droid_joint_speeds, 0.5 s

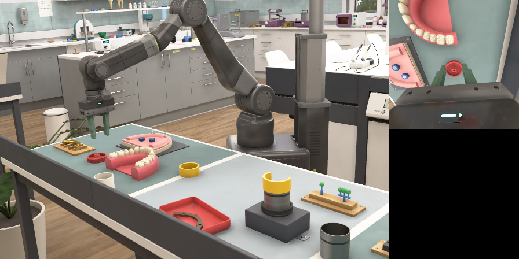R joints -31 45 63 0 72 -100, 606 254 110, 0 0 -100, 75 66 0, 40. Torso joints 433. Base. Camera 228 1702 515, 4 -96 -27, -100 -3 -5

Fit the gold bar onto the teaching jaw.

[0.45, 0.20, -0.37, -0.01, 0.17, -0.51, 0.64, 0.000, 0.000, 0.000, 0.000]
